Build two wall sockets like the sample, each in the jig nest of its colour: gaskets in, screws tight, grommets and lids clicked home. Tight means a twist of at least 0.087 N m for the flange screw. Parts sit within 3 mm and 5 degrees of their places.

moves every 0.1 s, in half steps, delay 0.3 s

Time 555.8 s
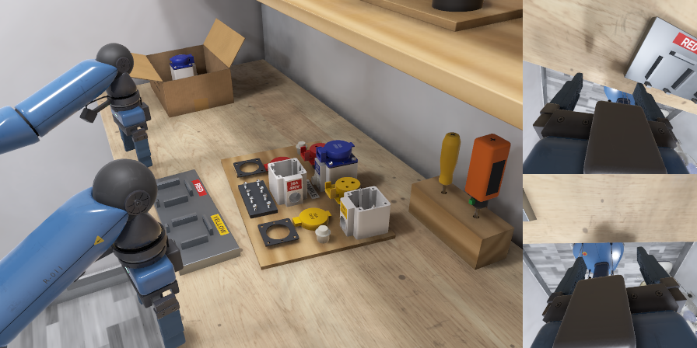C532 R450635365500600500554500416094e389602319 L414635487500600500554500416094e356591434

hold
R502494501504500493500 L498486499
R503486502511500486500 L498466499501500498500
R505458503518500478500 L492442490506502490500
R507422504521500473500 L480426479512504479500
R512396500520498470500 L469418470517508471500
R517386491517498471500 L463416464518508466500
R531386483517496471500 L461416461519508465500
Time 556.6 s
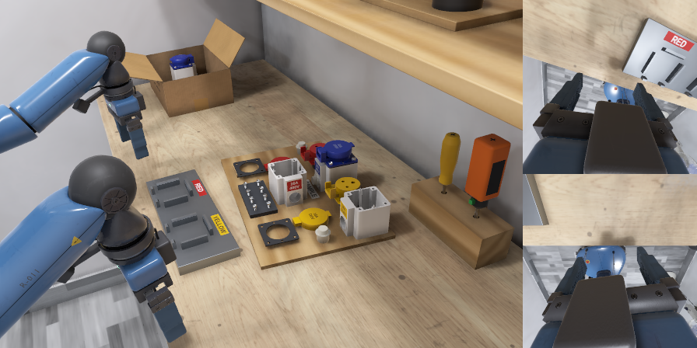C532 R452628366513599510554501416094e386602316 L413626486505600503553500415094e355592433

R547394475518492466500 L461416461518510466500
R564412463517488468500 L462418462517510468500
R571432454515486474500 L466424464516508470500
R563456456512488484500 L472438469513506475500
R543476467507492492500 L480454479509504480500
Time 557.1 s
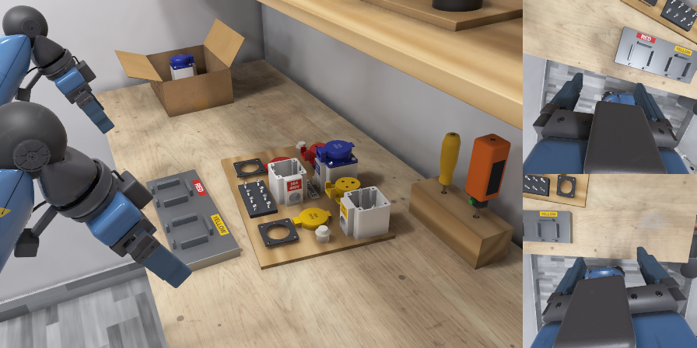C532 R460599361539588528558500419094e386602316 L403603476537591518546499411094e340599421

R524488484503496499500 L490474489504504489500
L497492498502502497500
R502500501500500500500 L499500502
hold
hold
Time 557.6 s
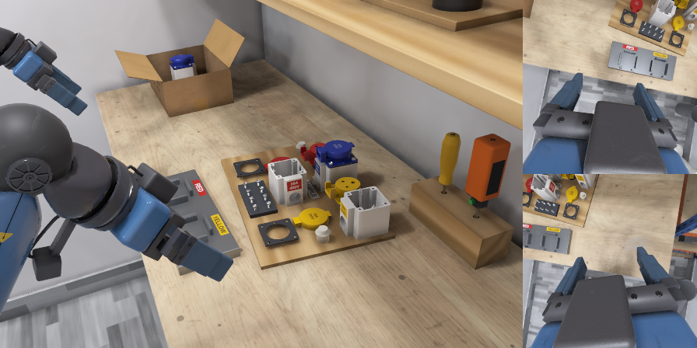C532 R472590353545581538565500424094e393602317 L398590470554581524541500409094e332601414

B502501499
B506505497
B512510493
B519515490
B524519488
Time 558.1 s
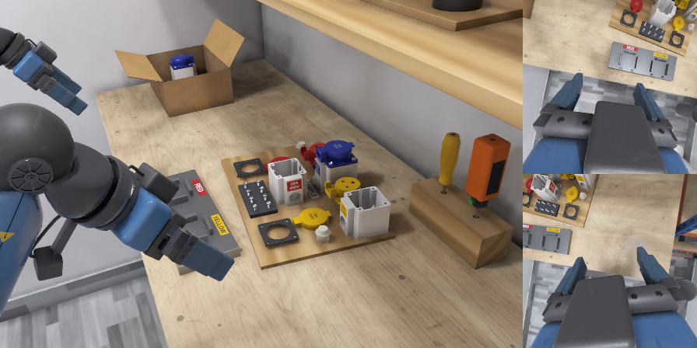C532 R472590353545581538565500424094e394602317 L398590470554581524541500409094e332602414

B529522486
B532525483
B535526481
B536527480
B537528480
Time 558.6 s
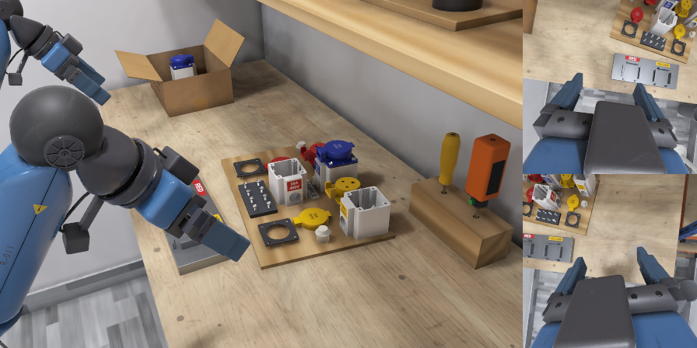C532 R477590362547581536561500421094e397602328 L409590482555581522537500407094e339602427

B537528481
B535527482
B533525483
B529523484
B525519487
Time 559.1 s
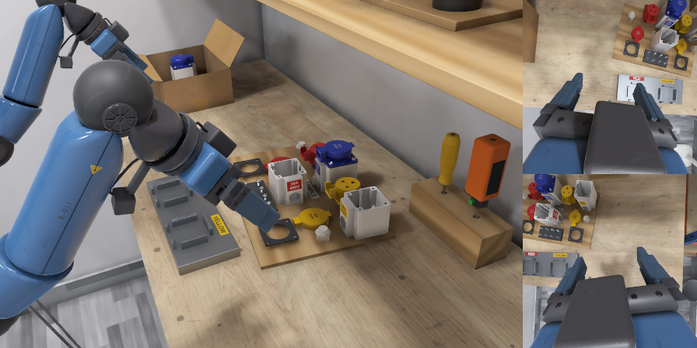C532 R487590375549581533555500417094e404602347 L428590500556581518530500405094e354602450

B519515489
B514510492
B508506496
hold
hold
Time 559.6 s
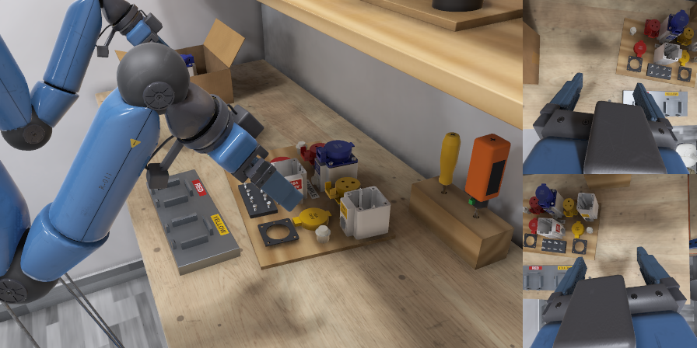C532 R495590384551581530551500414094e411602361 L442591512557581515525500403094e366601467

hold
hold
hold
hold
R502498501 L502498501
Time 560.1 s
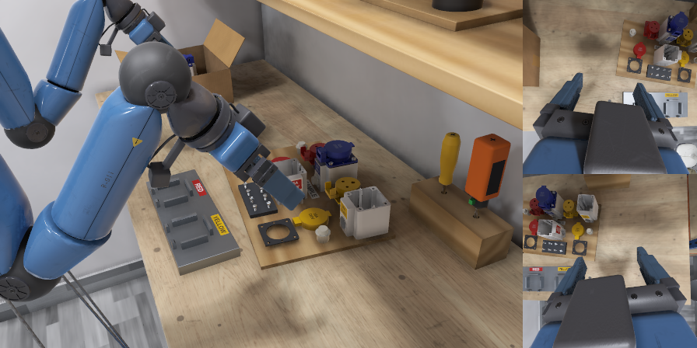C532 R495590384551581530550500414094e412602362 L442590512557581515525500403094e368601469

R500486500e500486500 L500486500e500486500
R498470499e498470499 L498470499e498470499
R498464499e497462501 L498464499e498462499
R498472499e497470501 L498472499e498470499
R500486500e498484499 L498486499e498484499
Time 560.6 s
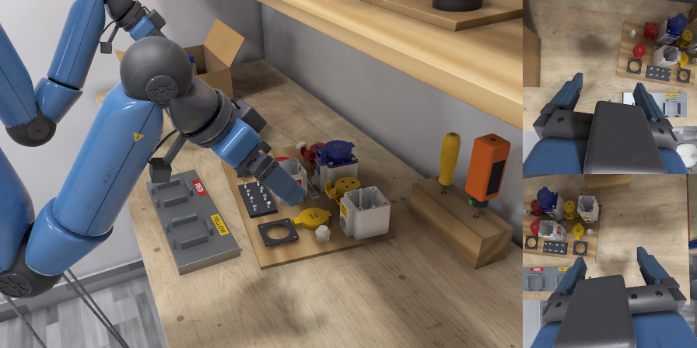C532 R496588384551581530550500414094e412600363 L443588513557581515525500403094e368600469

hold
hold
L502498501
hold
R498498499 L501500498500498500489
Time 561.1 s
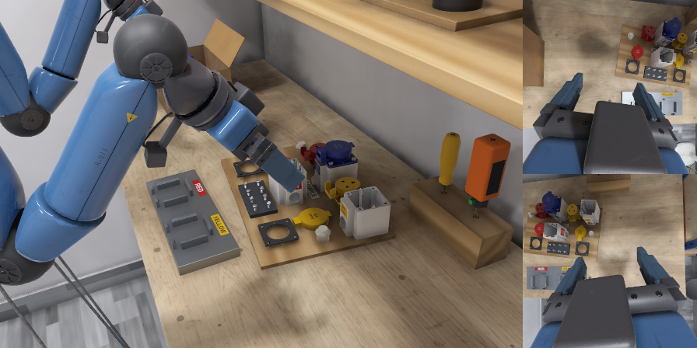C532 R496583384551581530550500414094e412594362 L443583512557581515525500403094e368594469

L511508490497492501500
L523516481496482502500
L539528470494470503500
L554536460492460505500
L560540454490454506500
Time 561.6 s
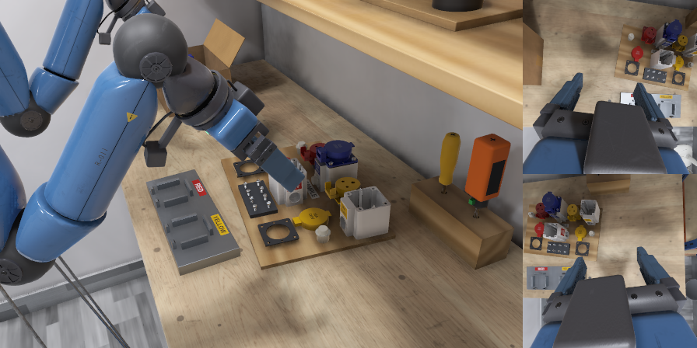C532 R495583384551581530550500414094e412594363 L444584511556581516529499404094e368594468

L561542452490452506500
L560544449490452506500
L560544449490452506500
L560544449488452505500
L560542449488452505500
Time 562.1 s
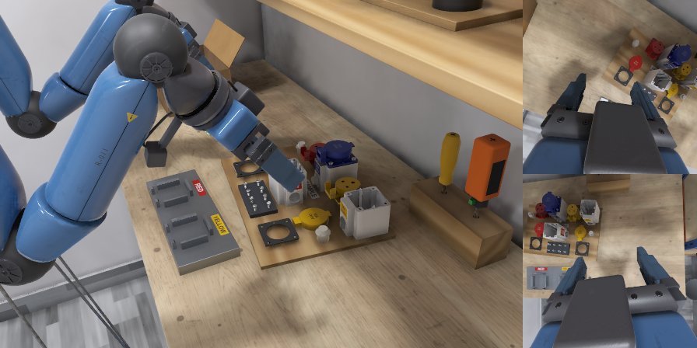C532 R496583384551581530550500414094e412594363 L460595500542586530565495424083e373594466

L560542449490452506500
L559542447490452506500
L559544447488452505500
L559544447489452503500
L559542447489452503500
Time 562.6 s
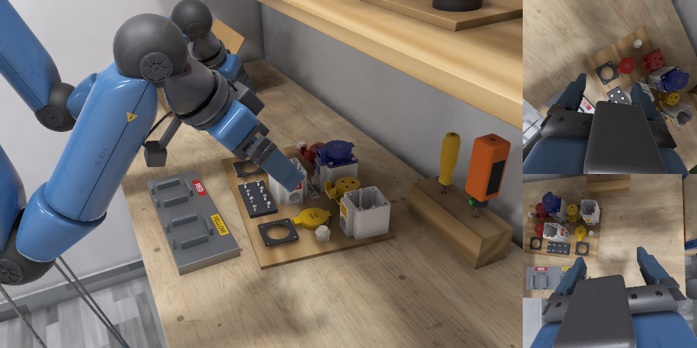C532 R496583384551581530550500414094e412594363 L476607486521591536592494462083e390590463

L559542447488454505500
L557540447490456506500
L551536453491460504500
L540528463492468502500
L526518476493478500500
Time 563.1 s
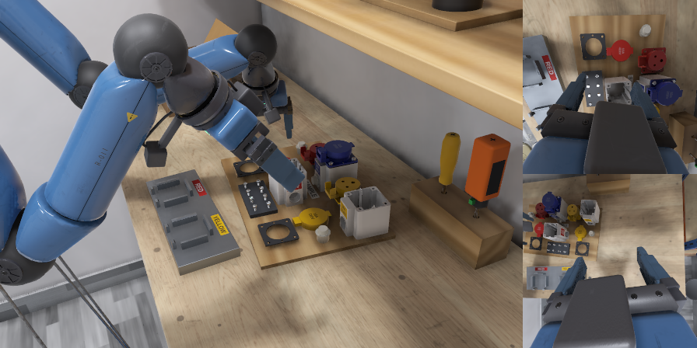C532 R496583384551581530550500414094e412594363 L493620471501595532600497507083e411578458

L512508488496488500500
hold
L500500500
hold
hold
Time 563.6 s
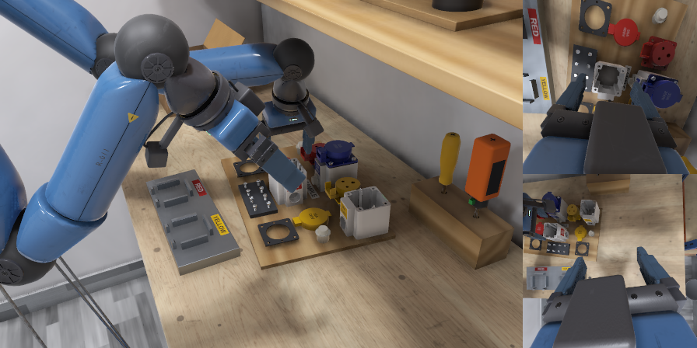C532 R496583384551581530550500414094e412594363 L501625464492596527596500529083e426566455

L501514503500502500500
L499530506
L498538503
L499542502
L500538500
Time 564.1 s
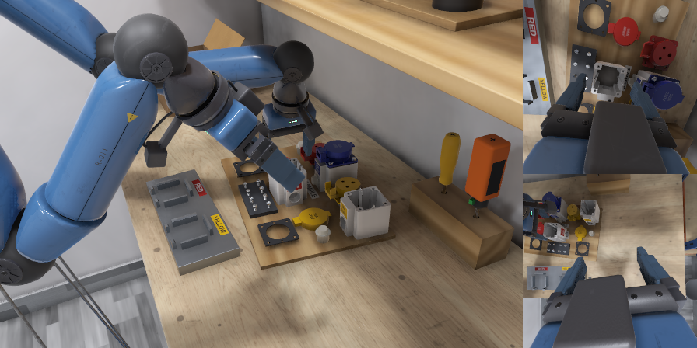C532 R496583384551581530550500414094e412594363 L501627464492596527596500528083e426566455

L500530500
L500516500
hold
hold
hold
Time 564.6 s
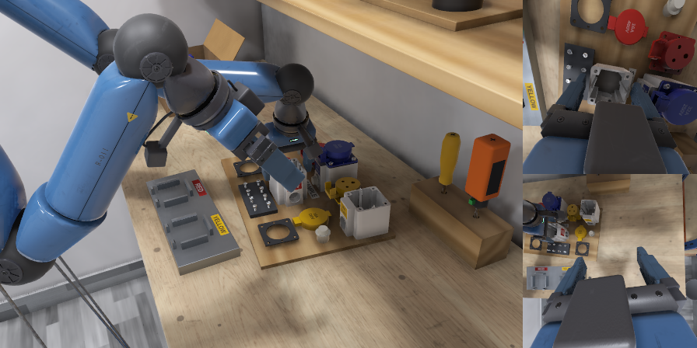C532 R496583384551581530550500414094e412594363 L501637465492596527596500528083e427564456

hold
L498498499
hold
hold
hold
L500500500500500500481
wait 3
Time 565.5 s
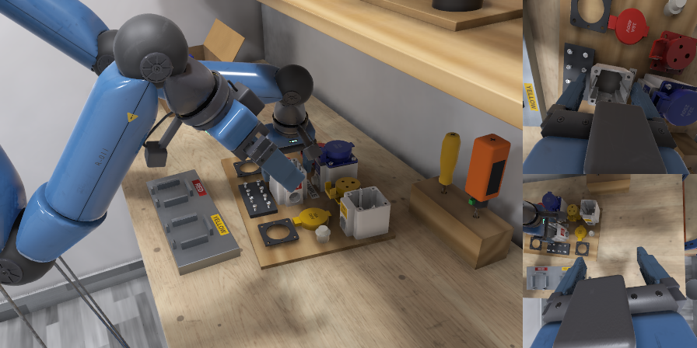C532 R496583384551581530550500414094e412594363 L500637464492596527596500528083e427564455

hold
hold
L498486499
L498462499500502500496
L484450500500510500500
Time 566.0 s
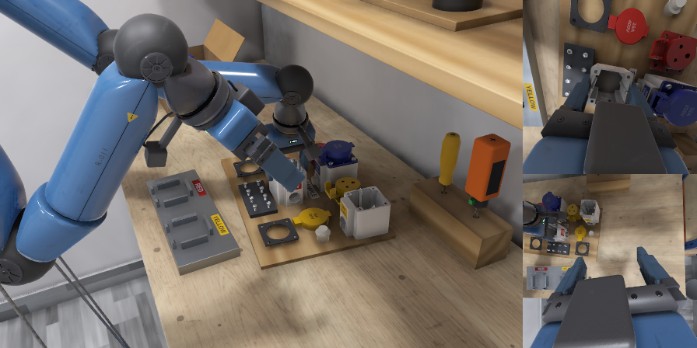C532 R496583384551581530550500414094e412594363 L500637464492596527596500528068e427564456

L460456502500526500500
L439470501500538500500
L427484501500548500500
L420496502502552501500
L417500502502554501500
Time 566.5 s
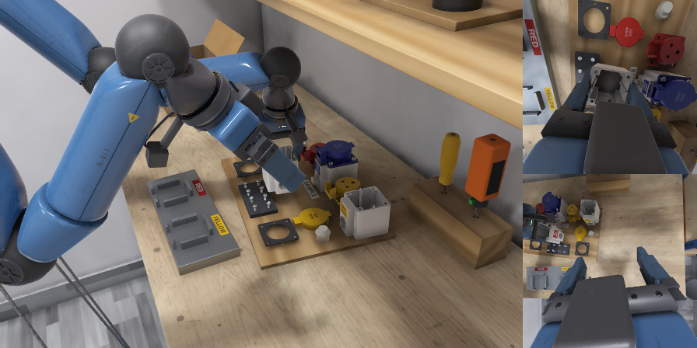C532 R496583384551581530550500414094e412594362 L495628464496596527599500515068e420572456

L418500501502554501500
L418500501499554502500
L418500501499554502500
L419500499500554500500
L419500499502554501500
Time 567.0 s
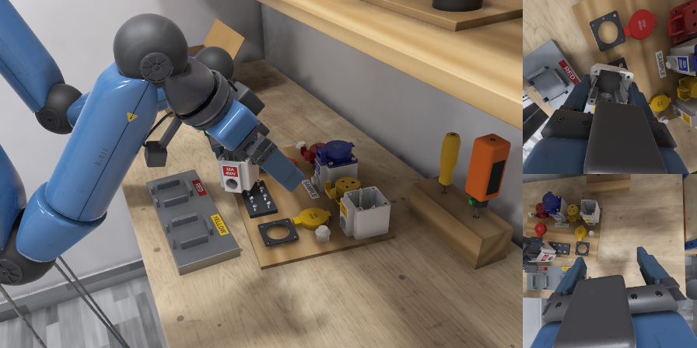C532 R496583384551581530550500414094e412594362 L473627465510596526594500465068e393588458

L419500499502554501500
L421500500500552500500
L422502498500550500500
L434502498500544500500
L452506499500532500500
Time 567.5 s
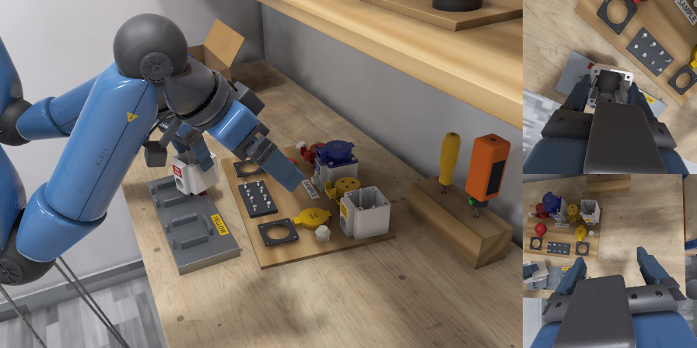C532 R496583384551581530550500414094e412594362 L451627464522596518564500423068e365595461

L470508499500518500500
L489504498502508501500
L498500499501502503500
hold
hold
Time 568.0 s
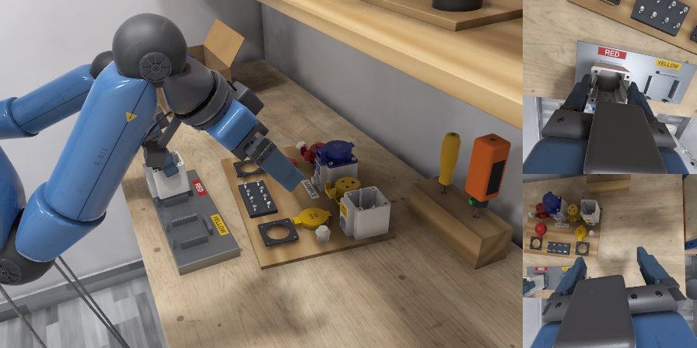C532 R495583384551581530550500414094e412594363 L437628464526596510538500407068e345594462

hold
hold
L499502502499500502500
L501508503498498503500
L502510501498498503500
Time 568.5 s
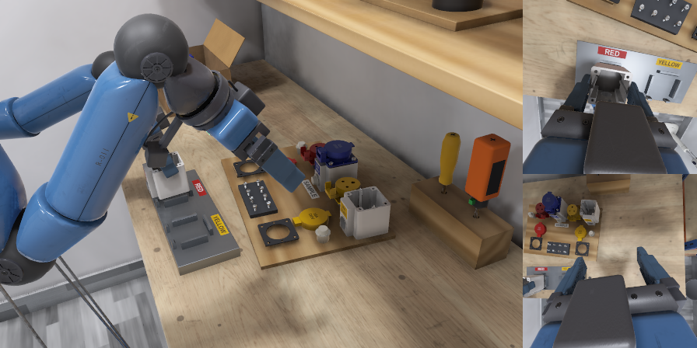C532 R496583384551581530550500414094e412594362 L437628464525596511538500407068e346594462

L503510499
L500510500
L500510500
L500510500
L500510500
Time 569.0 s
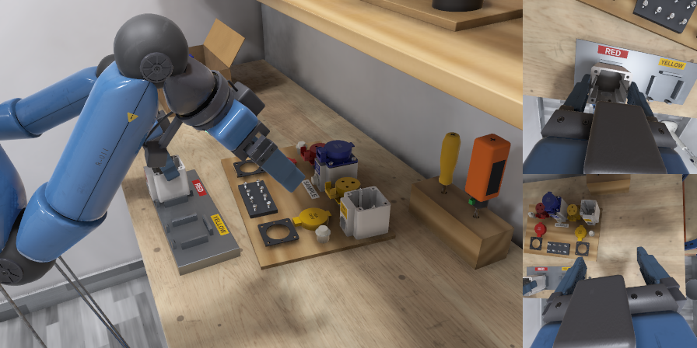C532 R496583384551581530550500414094e412594363 L437631464523597509538500408068e347594462

L500510500
L500510500
hold
L500498500
hold
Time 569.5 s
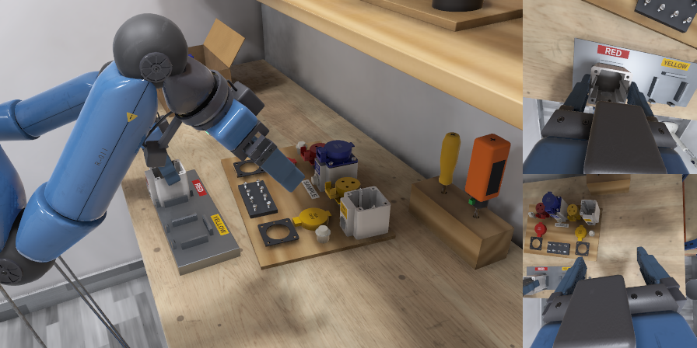C532 R495583384551581530550500414094e412594363 L438633464523597510538500408068e346594462

hold
hold
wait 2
L498500499500500500515
hold
hold
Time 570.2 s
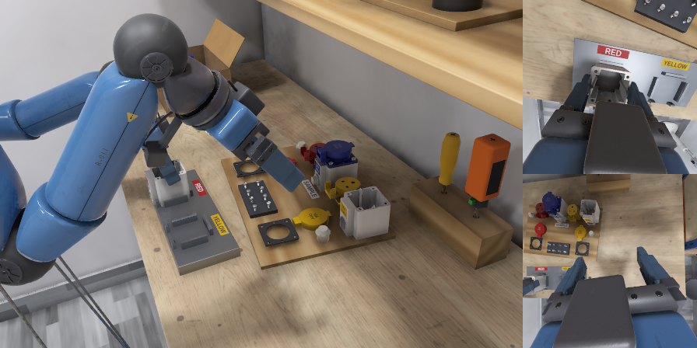C532 R495583384551581530550500414094e412594362 L438633464523597510538500408068e346594462

hold
hold
hold
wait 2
L500496500
L500480500
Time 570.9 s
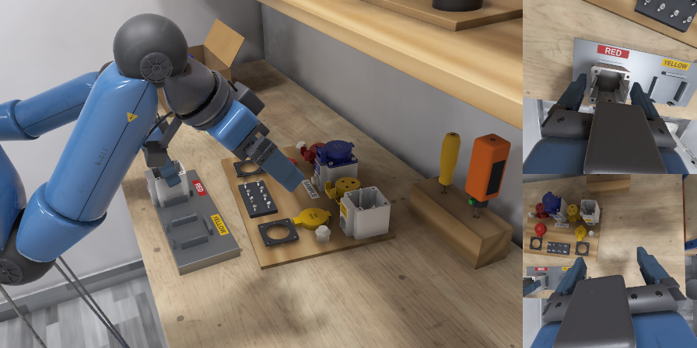C532 R496583384551581530550500414094e412594363 L437633464523597510538500408083e346594462

L503462502
L516458509
L533466519501502498500
L557490534502506497500
L578512546502508497500
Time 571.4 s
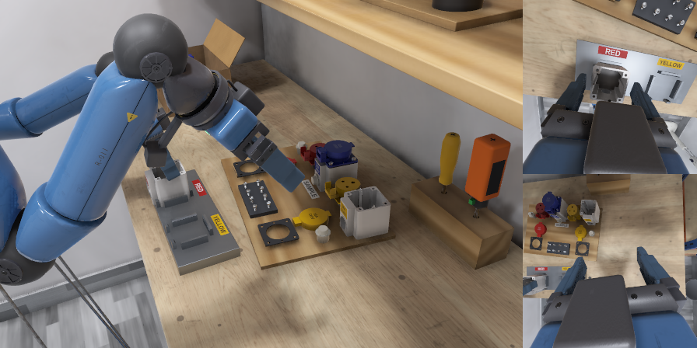C532 R495583384551581530550500414094e412594363 L438628465523597509538500408083e347594462

L586522551500508496500
L588524552501508494500
L587522554504508493500
L586522551504506493500
L579520547501506494500
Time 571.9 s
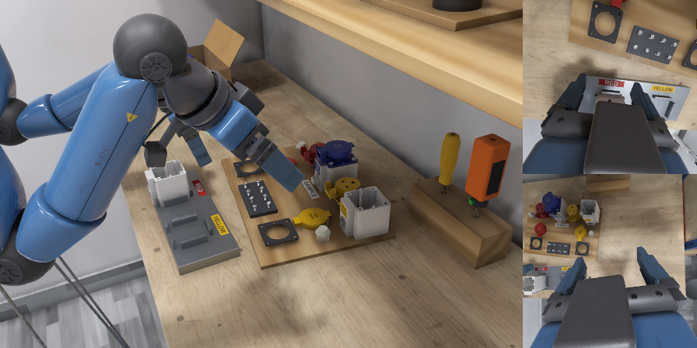C532 R496583384551581530550500414094e412594362 L456628475527596509533499405083e362595462

L571518542501506494500
L553514531
L536508521501504498500
L517504510
L503500502501500498500
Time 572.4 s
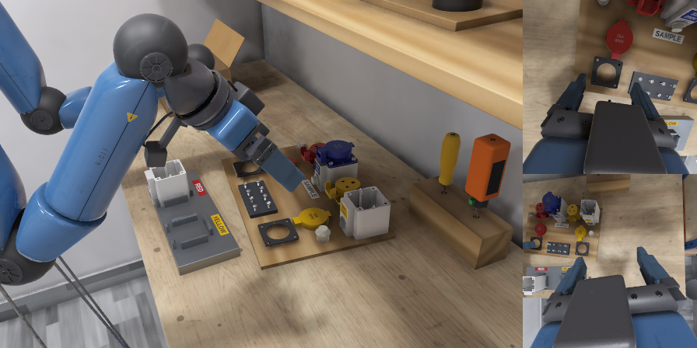C532 R496583384551581530550500414094e412594363 L478634488532594509527500404083e381592466

hold
hold
L502516501
L503534502
L502542501
